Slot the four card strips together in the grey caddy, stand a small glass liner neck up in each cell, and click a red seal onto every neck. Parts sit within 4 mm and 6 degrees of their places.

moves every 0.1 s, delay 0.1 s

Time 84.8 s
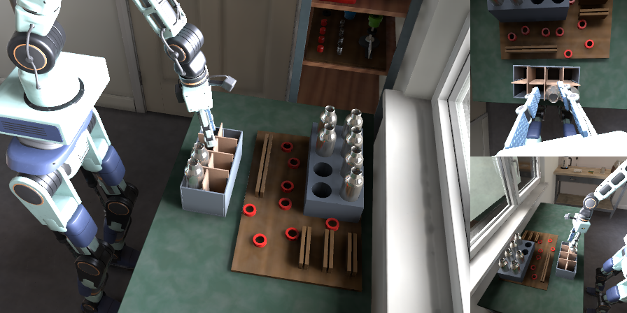C548 R488718467516599502509501400046e423580479

R554491511
R554495511
R554497512
R554499511
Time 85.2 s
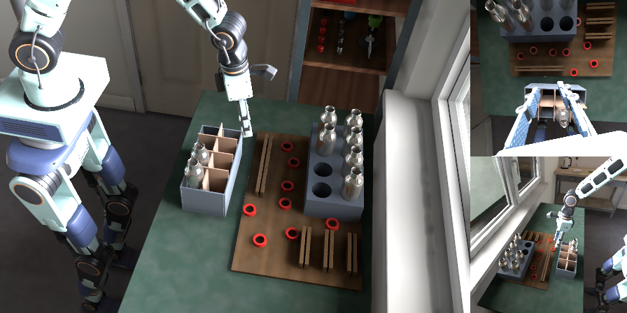C548 R511715472515599502508501400046e434586483

R554499511
R555499511
R556498512
R555499512
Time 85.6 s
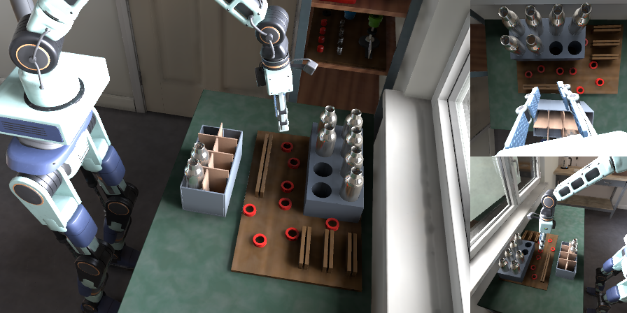C548 R535714476515599502508501400046e449597485

R554499511
R553501510
R545505508
R535509506
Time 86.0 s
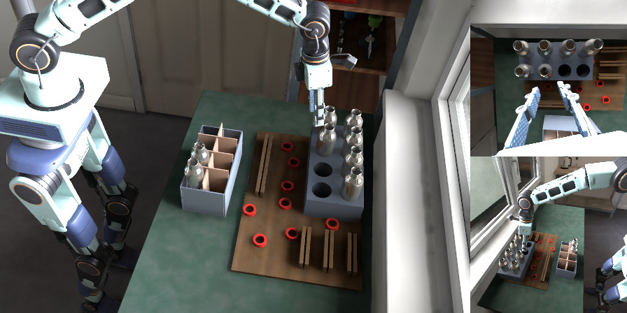C548 R561716482514599503508501400046e466620487

R522510504
R511509502500500498500
R504506500
R501503500
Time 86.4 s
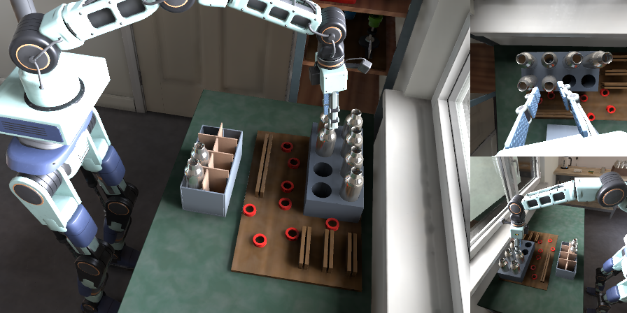C548 R567719483516599502508501400046e470628486

R500502500
hold
R500500500
hold
R500501500
R500506500
